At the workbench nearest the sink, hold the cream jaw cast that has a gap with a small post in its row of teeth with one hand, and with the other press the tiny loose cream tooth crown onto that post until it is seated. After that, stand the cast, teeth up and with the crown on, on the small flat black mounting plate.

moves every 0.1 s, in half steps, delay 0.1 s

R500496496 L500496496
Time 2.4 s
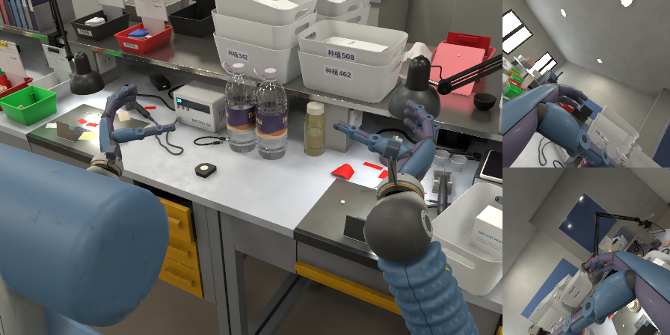C533 R551604440461484591592502539116t515473639i523611642m506611642r489611637e593718338 L443629504572482567568536436116t515527639i523389642m506389642r489389637e350740419

hold
Lr500512501
Lr499550491
Li501500500r500572464
Lr502562437
Lr502529445
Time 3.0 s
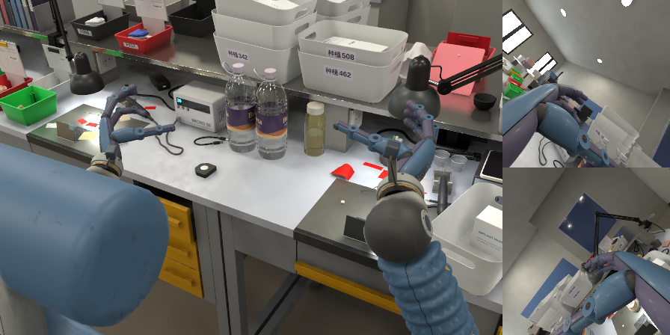C533 R551604440461484591592502539116t515473639i523611642m506611642r489611637e593717338 L443629504572483567568536436116t515527639i524389642m506389642r490463601e350740419

hold
Lr501500491
hold
Ri499500500m500498500
Ri497500500m499475498r500488501
Ri495500500m499442479r499450491
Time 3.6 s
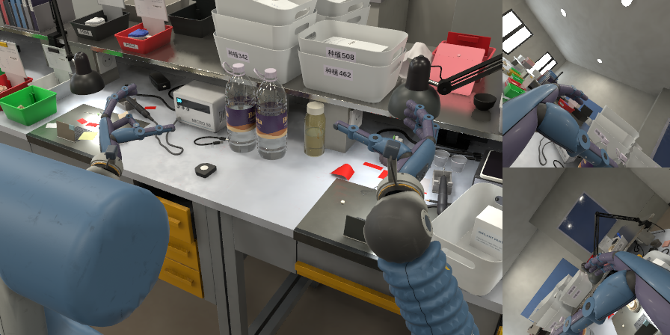C533 R551604440461484591592502539116t515473639i522611642m506609642r489611637e593717338 L443628504572483567568536436116t515527639i524389642m506389642r491469571e350740419

Ri494500500m500432453r500428464
Ri495500500m501453449r502438437
Rm502481462r502471445
hold
Rm500499492r501500491
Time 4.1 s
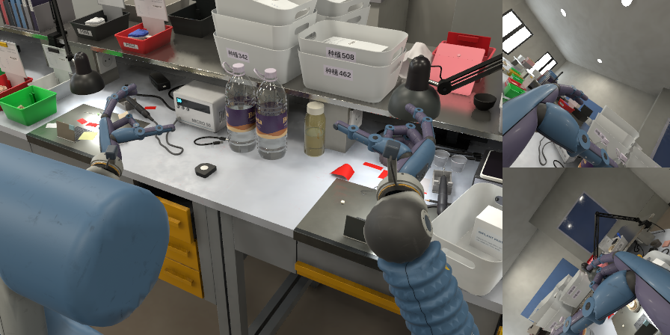C533 R551604440461484591592502539085t515473639i515611642m506535588r490531580e593717338 L443628504572483567568536436116t515527639i524389642m506389642r491469571e350740419

R502498498t500501500m500500497
R502512508494496494500t500504502i500496500 L514504500498504506500t500496501i500504500m500504500
R502532526482492484500t500507503i500493500 L534518505494510514500t500493502i500507500m500507500
R503546536476490478500t500510502i500490500 L546526509490514518500t500493502i500510500m500510500
R505550540474488476500t500510501i500490500e545464465 L550530509488516520500t500492502i500505500m500505500e459458531
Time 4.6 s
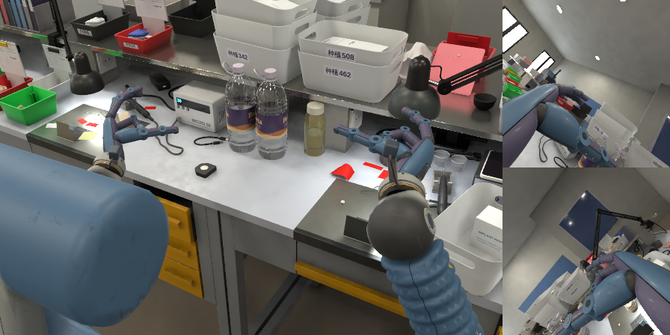C533 R551609444457495590590498543076t515479641i515605642m507534581r491531571e598714334 L448632505576489564563538432113t515523640i524395642m506394642r491469571e346736422

R503552540474488476500t500508502i500489500e545460471 L550530509488516520500i500505500m500505500e459454535
R503550540472488476500t500510500i500489500e538458481 L548528507490516520500e465452537
R501550540472488478500t500511500i500489500e532458491 L548528509490516520500e471452540
R501550542472488476500t500511500i500489500e528458496 L550528509488516520500e477450542
R503552542474488476500i500490500e524458502 L550528509488516520500
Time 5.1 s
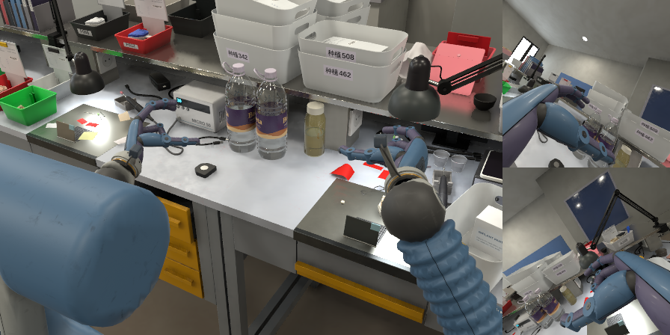C533 R551625455450526583584491554051t515495642i515588642m507534581r491531571e607703330 L461642508585510552545540420099t515515642i524401642m506401642r491469571e338724432

R501550542474488476500i500490500e520460510 L550528509490516520500
R501550542472490476500t500506499i500489500e516460518 L552528509490516522500
R501548542472490476500t500505500i500489500e512460524 L552528509490516522500
R501548544474488476500t500507501i500489500e510462528 L550528509488516520500
R501550546474488476500t500510501i500489500 L550528511488516520500
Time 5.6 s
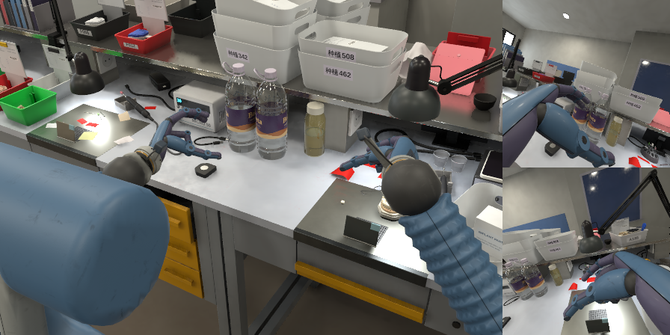C533 R552641467451556567575487565036t515501643i515570642m507534580r491531571e612692335 L475652510587531538526538411100t515516641i524401642m506401642r491469571e336712443

R501550546474488476500t499512501i500489500 L552526509490516520500
R501548546474488478500t499512501i500495500 L552526509490516520500
R501546546472490478500t499512501i500496500 L552528509490516520500
R503544548474490476500t499512500 L554528509488516520500
R503546548474488476500t499511500 L554528509488514520500
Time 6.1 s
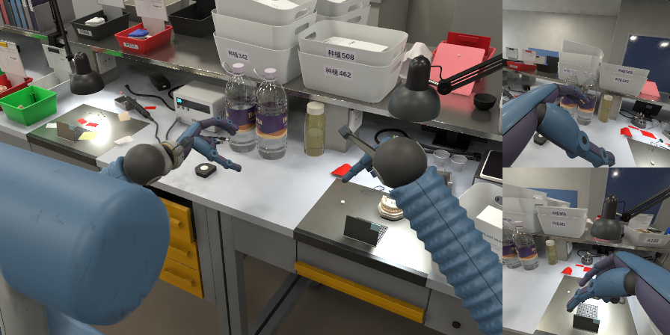C533 R552657479460580546565489576017t516515645i515559642m506536580r491531571e610683347 L489662512584549521506531405100t515516641i524401642m506401642r491469571e343703454

R503548548474488476500t498501500i500496499m500498500r500500499 L554528511490514520500
R503546550474488476500t498502500i500495498m500499497r500501497 L554528511490516520500
R503544550474490476500t498503500i499500500m500499500r500500501e479462558 L554528509490516520500
R501544548474490476500t499504500i500502501m500499501r500500501 L554528509490516520500
R503542546474488476500t499504500 L554530509490516520500
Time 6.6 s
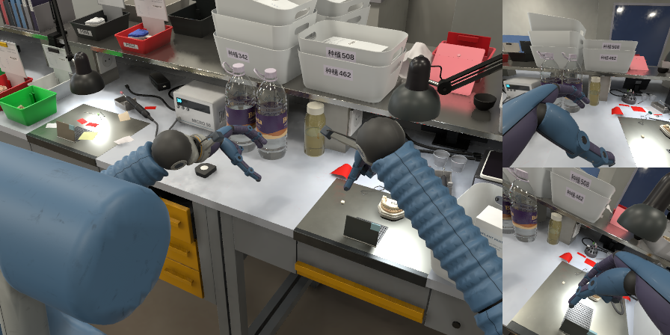C533 R554670490474594523555495583010t516520645i515555641m506536579r491532569e607675359 L502671515577564505489521403100t515516641i524401642m506401642r491469571e352699461

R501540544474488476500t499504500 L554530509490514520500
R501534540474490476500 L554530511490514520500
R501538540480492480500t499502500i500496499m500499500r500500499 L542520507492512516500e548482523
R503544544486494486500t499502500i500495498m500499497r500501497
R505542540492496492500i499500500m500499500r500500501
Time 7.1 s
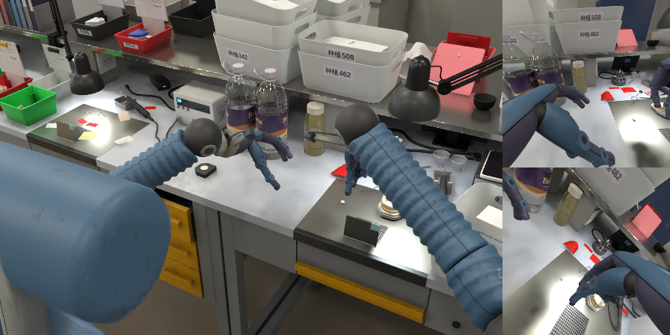C533 R555682501494600499546504589008t516523645i516557642m506536580r491532570e598667374 L515680517564576489474508404100t515516641i524401642m506401642r491469571e366694468

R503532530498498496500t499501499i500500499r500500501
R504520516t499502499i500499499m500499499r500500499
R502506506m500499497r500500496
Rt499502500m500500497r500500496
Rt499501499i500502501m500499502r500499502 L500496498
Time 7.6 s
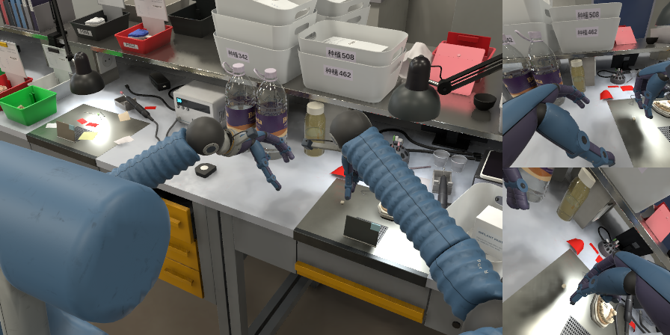C533 R556691509498600495544506589005t516525644i516554640m506536578r491532567e593668379 L515680517564576489473508404100t515516641i524401642m506401642r491469571e367694469

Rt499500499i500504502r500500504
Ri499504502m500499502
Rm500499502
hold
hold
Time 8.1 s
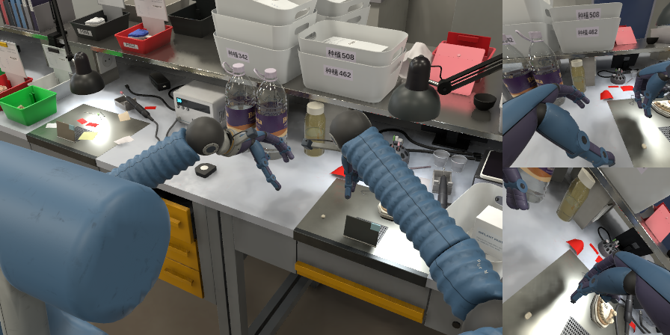C533 R556690509498600495544505589005t517527644i515558643m506536580r491532570e593668379 L515680517564576489473508404100t515516641i524401642m506401642r491469571e367694469

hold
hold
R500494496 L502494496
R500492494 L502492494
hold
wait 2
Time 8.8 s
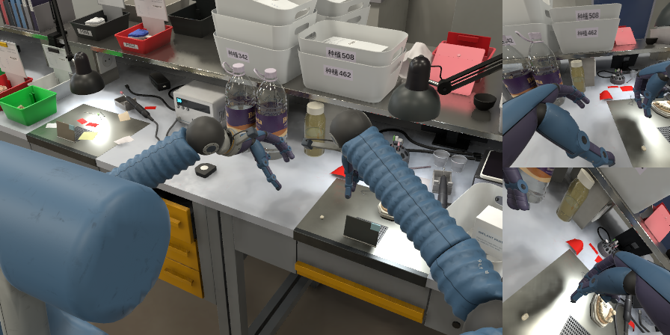C533 R556690508498600495544505589004t517527644i515558643m506535581r491532571e594668379 L515680517564576489473508404100t515516641i524401642m506401642r491469571e367694469

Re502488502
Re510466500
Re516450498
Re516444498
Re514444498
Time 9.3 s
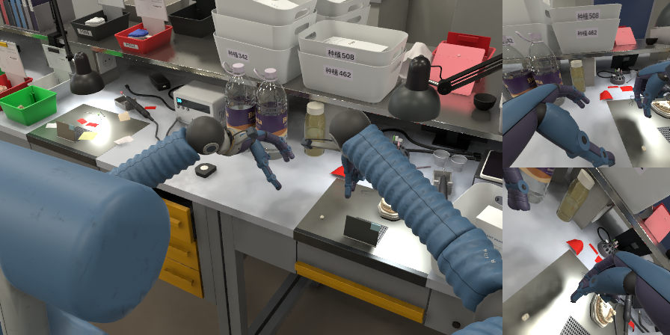C533 R556690508498600495544505589004t517527644i515558643m506535581r491532571e597658378 L515680517564576489473508404100t515516641i524401642m506401642r491469571e367694469

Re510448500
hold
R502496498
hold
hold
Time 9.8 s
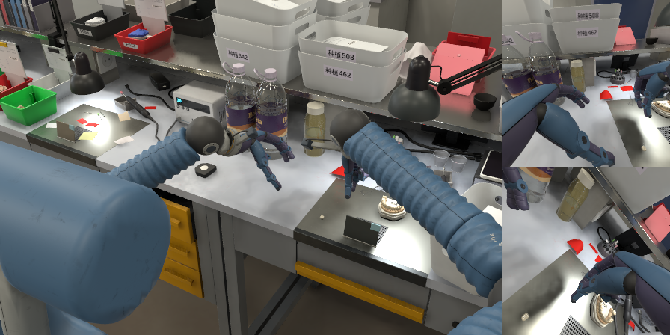C533 R556690508498600495544505589004t517527644i515558643m506535581r491532571e599651377 L515680517564576489473508404100t515516641i524401642m506401642r491469571e367694469

hold
R480498478500510500500 L482498480
R463500461500520500500e498504500 L465502463
R453502453500524500500e498504502 L455502457
R453500453500526500500e496506504 L455500457
R453504453500526500500e492512508 L457504457
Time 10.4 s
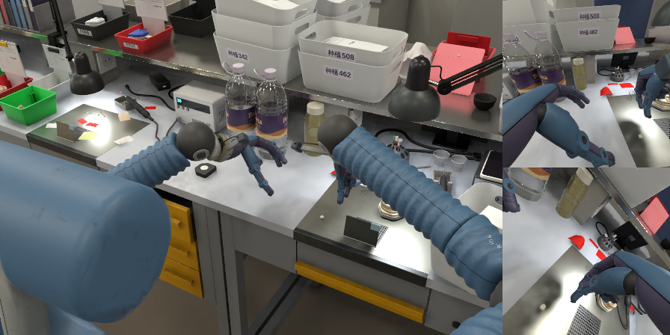C533 R550690502497600496555505584004t517527644i515558643m506535581r491532571e600650376 L509680511564576489474509404100t515516641i524401642m506401642r491469571e359694466

R457502457500524500500e490510508 L461502461
R474500472500514500500t499498498m500499501 L474498474
hold
hold
L502498498
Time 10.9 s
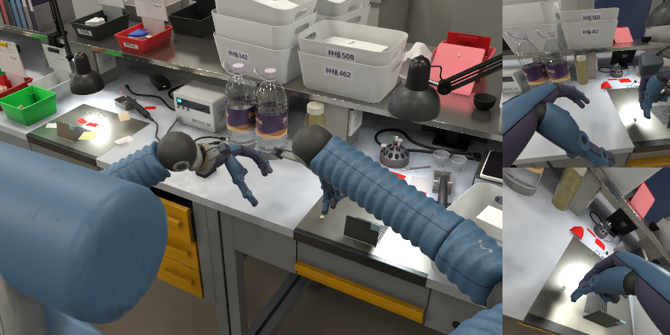C533 R542692494497600497567505574001t517530644i515558643m506535581r491532571e599652377 L501681504564576489473508404100t515516641i524401642m506401642r491469571e350694463

Rt498494499
hold
L500496498
hold
hold
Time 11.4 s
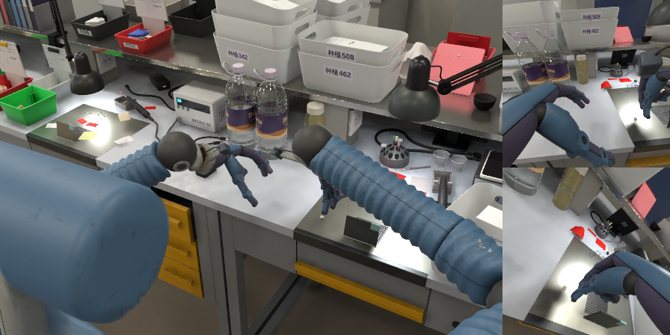C533 R541692494496600496567505574002t517529644i515558643m506535582r491532571e599652377 L501681504564576489473508404100t515516641i524401642m506401642r491469571e350694463

R500496498
R498498498
R494508504
R488520508
R486526510
R488524510
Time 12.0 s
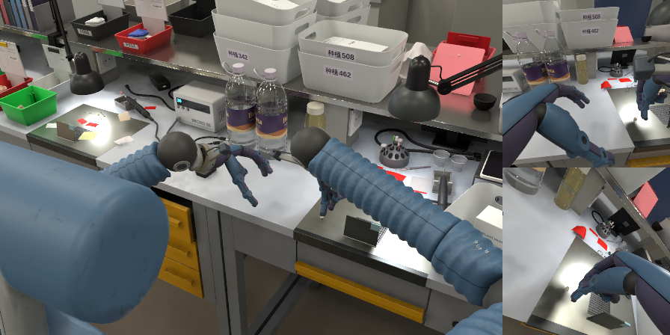C533 R540695496496600496567505574002t517529644i515558643m506535582r491532571e597654379 L501682504564576489473508404100t515516641i524401642m506401642r491469571e350694463

R492516506500500500500
R496510502
R498508498
R500508496
hold
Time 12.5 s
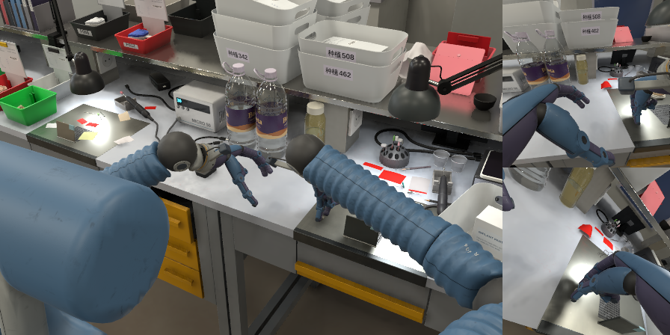C533 R538699497496600496567505574002t517529644i515558642m506535582r491532571e596656380 L501681504564576489473508404100t515516641i524401642m506401642r491469571e350694463

R500504496
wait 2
R500500496t499503499i500496500
R500498496t498505499i500495500
R500498496t498505499i500495500m500500499
Rt499505499i500495500
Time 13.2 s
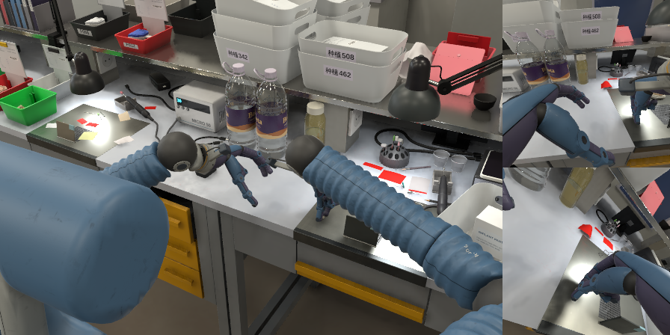C533 R538699497497600496567505574000t516533644i515555642m506535582r491532571e596656380 L501682504564576489473508404100t515516641i524401642m506401642r491469571e350694463

Rt499501500i500498499m500499498r500500499
hold
Rm501499497r500500498
hold
hold
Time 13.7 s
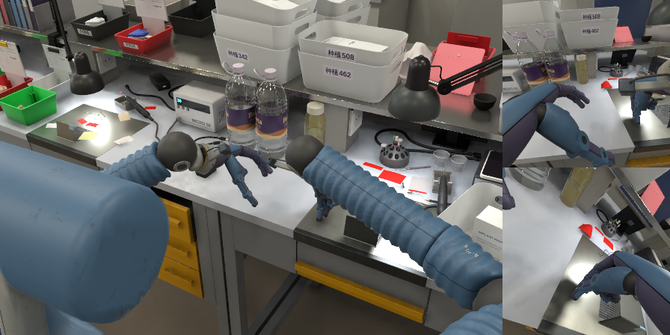C533 R538699497496600496567505574000t516533644i515554642m506535580r491532569e596657380 L501682504564576489473508404100t515516641i524401642m506401642r491469571e350694463

hold
hold
hold
hold
R504484498
R508470498500498500500e502484502
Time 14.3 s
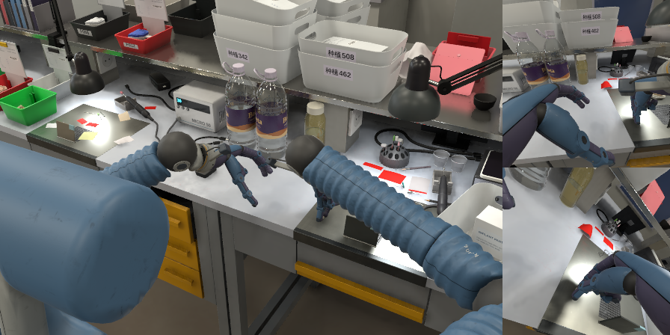C533 R538699497496600496567505574000t516533644i515553642m507535580r491532569e596656380 L501682504564576489473508404100t515516641i524401642m506401642r491469571e350694463

R522456498502486498500
R538450499504472496500
R550452499506466496500i500500501m500499500r500500502
R554462497504464498500t499504499i500497500 L506496498
R552474499502462498500i500496500 L536498505
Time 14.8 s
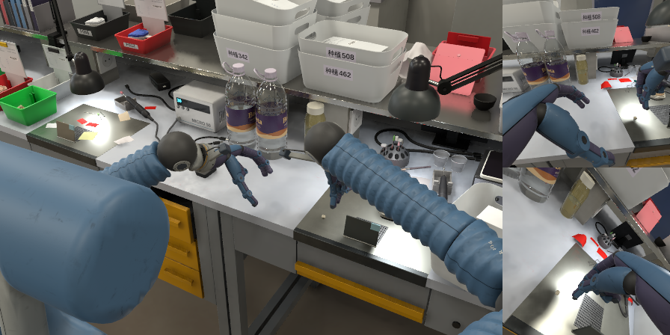C533 R548688497500600498548502588000t517534644i515553642m507535581r491532570e603651372 L501681504564576489473508404100t515516641i524401642m506401642r491469571e350694463

R552482501502462498500t499505499i500495500e525492470 L566500513
R552490501502464498500i500496500 L582502517
R548492499502466498500t498502500i500495500 L580502515
R528494498502478498500i500498499r500500499 L548498507
Rt498503500i500498499m500500498 L516496500
